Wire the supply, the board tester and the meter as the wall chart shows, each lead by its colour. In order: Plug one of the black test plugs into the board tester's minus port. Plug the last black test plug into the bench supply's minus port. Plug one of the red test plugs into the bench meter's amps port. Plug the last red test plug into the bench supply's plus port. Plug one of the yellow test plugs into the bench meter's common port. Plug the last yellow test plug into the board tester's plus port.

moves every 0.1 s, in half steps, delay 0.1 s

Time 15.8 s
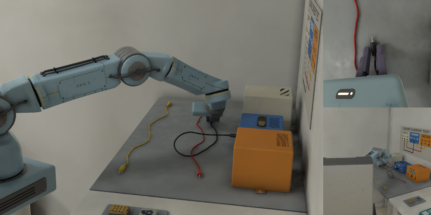C517 R546649699505571570600500494011e477584627

hold
hold
hold
hold
R500480500501508503500
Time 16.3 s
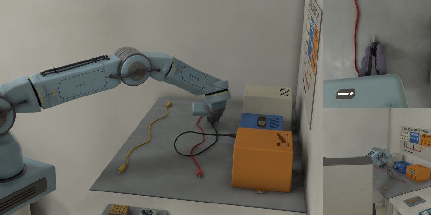C517 R546649699505571570600500494011e477584627

R501462498500520506500
R501458498503534511500
R503470497503546516500
R504472495505550516500
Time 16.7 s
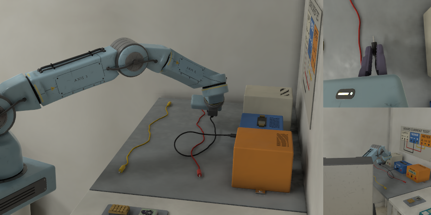C517 R546643699511570570598505479011e474576627

R504470495507552517500
R506474494510552516500e475454505
R511474493510554514500e477460507
R513478492513554513500
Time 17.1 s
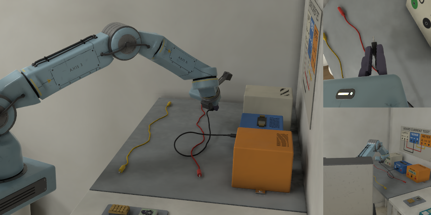C517 R547637698529569566581519445011e469565629

R518488491513552513500
R525498489513552511500
R524506491516552509500
R524512491517552507500
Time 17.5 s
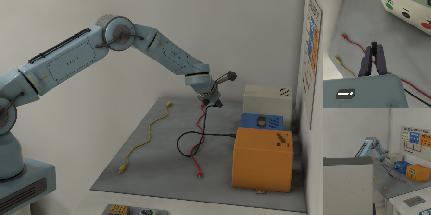C517 R551634696547567558551533420011e464561632

R523514493517552506500
R521516494518550504500
R521518494518552502500
R520518496516550501500
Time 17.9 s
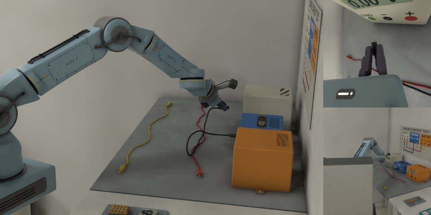C517 R556637694564563544515546413011e463563636

R518518497515546499500e507530517
R520520498511534497500
R523518495507522498500
R513512498504510499500
